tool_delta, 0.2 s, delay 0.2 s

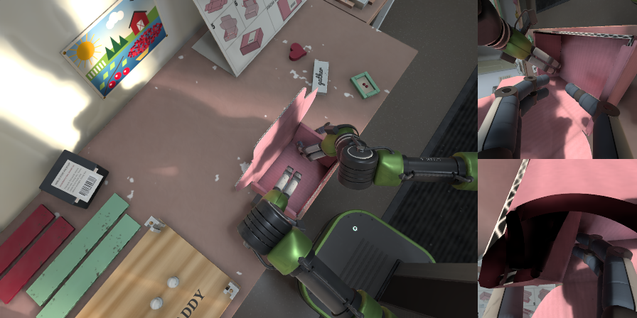R 173 797 323, -45 81 38, -64 1 -77, 32, tips 0 -16 145, 12 36 147, -12 30 147. L 94 724 185, 43 56 71, -39 82 -41, 24, tips 0 21 145, 12 -20 146, -12 -20 147. Base. Camera 826, -3 95 32, 100 3 0

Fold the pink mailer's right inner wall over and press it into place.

R500499501500500500480t500515493i500486497m500486496 L501505503502500500509t500510501i500500500m500500500 B500500500
